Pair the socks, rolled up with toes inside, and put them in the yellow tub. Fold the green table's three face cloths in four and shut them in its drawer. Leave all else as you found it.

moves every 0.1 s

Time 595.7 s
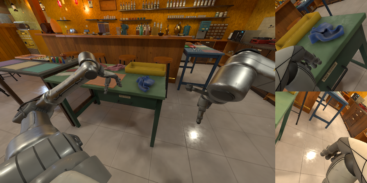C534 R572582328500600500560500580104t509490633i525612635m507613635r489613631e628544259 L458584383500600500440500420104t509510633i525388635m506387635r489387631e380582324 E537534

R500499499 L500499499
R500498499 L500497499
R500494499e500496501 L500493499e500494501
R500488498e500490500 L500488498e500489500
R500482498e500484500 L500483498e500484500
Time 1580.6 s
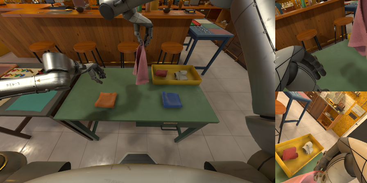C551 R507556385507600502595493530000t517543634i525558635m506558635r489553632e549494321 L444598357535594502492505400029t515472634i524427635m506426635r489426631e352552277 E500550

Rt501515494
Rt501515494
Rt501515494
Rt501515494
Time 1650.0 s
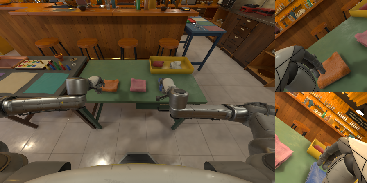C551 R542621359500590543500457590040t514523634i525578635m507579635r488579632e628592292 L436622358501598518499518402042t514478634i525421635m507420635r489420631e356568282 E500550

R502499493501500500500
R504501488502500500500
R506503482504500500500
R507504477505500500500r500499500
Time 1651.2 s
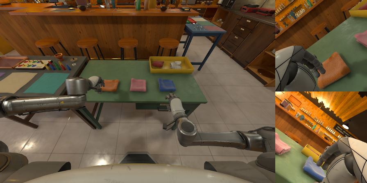C551 R550632335500576565499435576036t514525634i525577635m507578635r488579632e636601267 L436621358501598518499518402042t514478634i525421635m507420635r489420631e356568283 E500550

R508529480511500500500m500499500e500511478
R508531482511500500500e498512481
R507533485511500500500m500499500e496513485
R507533488511500500500t500501500e493514488
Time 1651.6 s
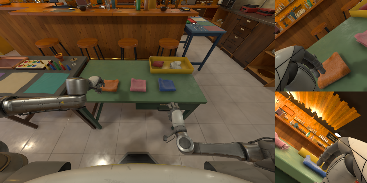C550 R554645329500564577499423564036t514524634i525577635m507577635r488578632e636606259 L436621358501598518499518402042t514478634i525421635m507420635r489420631e356568283 E500550

R506533492510500500500t500503499i500499500e491515492
R505532495510500500500t501508499i500497500m500498500e489516496
R505531498510500500500t500501500i500501500m500501500
R505531499510500500500t500503500i500499500m500499500r500499500
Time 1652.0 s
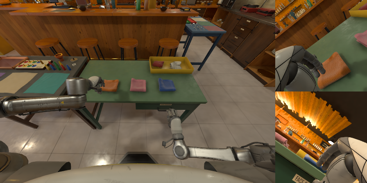C550 R556658327499551586499414551030t515529633i525576635m507576635r488578632e631613256 L436622358501598518499518402042t514478634i525421635m507420635r489420631e356568283 E500550

R504532500509500500500t499496501i500500501
R504532501509500500500m500499500
R503529503508500500500
R502524503506500500500t500499500
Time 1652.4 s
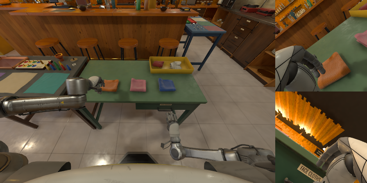C550 R557671328499539592499408539034t514526634i525576636m506576635r488577632e623621255 L436622358501598518499518402042t514478634i525421635m507420635r489420631e356568283 E500550

R501519503504500500500
R501513502503500500500
R500507501
hold
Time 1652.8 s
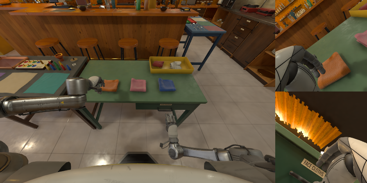C551 R558677329499534594499406534034t514526634i525576636m506576635r488577632e619625256 L436622358501598518499518402042t514478634i525421635m507420635r489420631e356568283 E500550

hold
hold
R501500502501500500500
R501502504t500501500i500499499m500499500r500499500e497501507
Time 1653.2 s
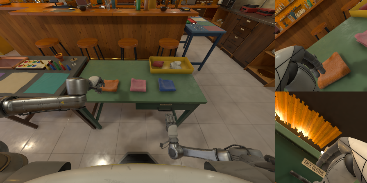C550 R558677329499534594499406534034t514526634i525576636m506576635r488577632e619625256 L436622358501598518499518402042t514478634i525421635m507420635r489420631e356568283 E500550

R501504507
R500505509501501500500i500499500r500498500
R500505511t500503499i500498500
R501506513502500500500t501508499i500496500m500499500
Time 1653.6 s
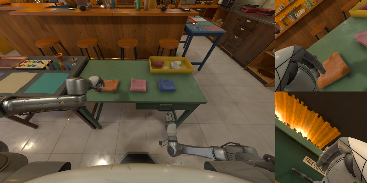C551 R558679333500533595500405533031t515527634i525574635m506575635r488575632e616627259 L436621358501598518499518402042t514478634i525421635m507420635r489420631e356568283 E500550

R501506514t500501500i500499500m500501500
R500505515502500500500t500504499i500498499m500499500r500499500
R500504515t499497500i500501500
R500504515
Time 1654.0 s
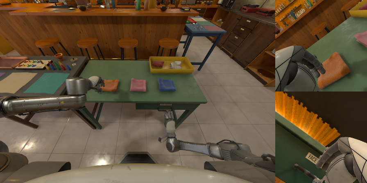C551 R558681340499530595500405530025t515531633i525572635m506574635r488574632e612628262 L436621358501598518499518402042t514478634i525421635m507420635r489420631e356568283 E500550

R500504515t499497501
R500503515501500500500
R500502513t500503500i500499500
R500501511t500501500i500500501m500499500
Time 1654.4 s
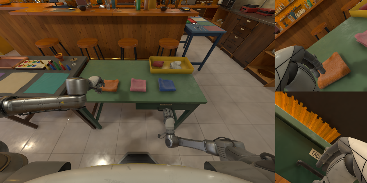C551 R558683346499529596500404529028t515529634i525573635m506574635r489574632e609629265 L436621358501598518499518402042t514478634i525421635m507420635r489420631e356568283 E500550

R500501508t500499500i500501500
R501500506i500501500
Rt500499500
hold
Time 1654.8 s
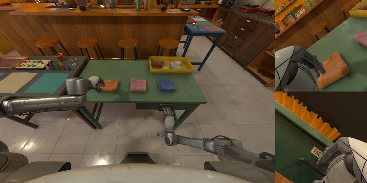C551 R558683349499529596500404529028t515528634i525573635m506573635r489574632e608629267 L436621358501598518499518402042t514478634i525421635m507420635r489420631e356568283 E500550

R500500499t500502500i500498500m500499500r500498500
Rt501505500i500495500m500496500r500495500
Ri500495500r500495500
Rt501504500i500495500m500496500r500494500
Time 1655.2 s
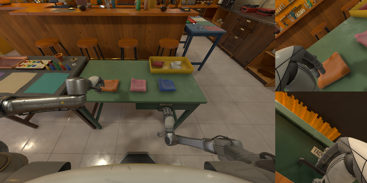C551 R558683349499529596500404529021t516532634i525569636m506570635r489569632e608629267 L436621358501598518499518402042t514478634i525421635m507420635r489420631e356568283 E500550

Rt501503500i500495500m500496500r500494500
Rt501503500i500495500m500496500r500494500
Rt501503500i500494500m500496500r500494500
Rt501504501i500494500m500496501r500494500
